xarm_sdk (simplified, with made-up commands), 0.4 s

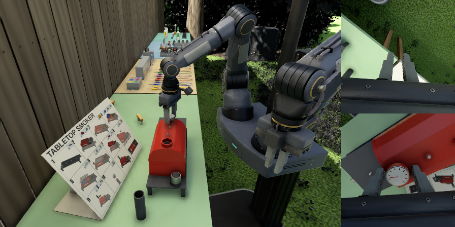R 435 -60 211, 0 0 -100, 67 74 0, 51. L 272 389 298, 0 0 -100, -34 94 0, 16. Base. Camera 618 729 675, -20 -85 -48, -97 23 -1
right.set_servo_cartesian([434.6, -59.6, 210.5, -179.8, -0.2, 137.8])
right.set_gripper_position(395)
left.set_servo_cartesian([272.2, 388.7, 297.6, 180.0, 0.0, -160.1])
left.set_gripper_position(120)
base.move(0.0, 0.0, 0.0)

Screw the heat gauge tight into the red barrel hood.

right.set_servo_cartesian([435.3, -60.2, 210.9, -180.2, -0.3, 193.6])
left.set_servo_cartesian([272.2, 388.6, 297.6, 179.9, 0.0, -160.1])
base.move(0.0, -0.1, 0.0)
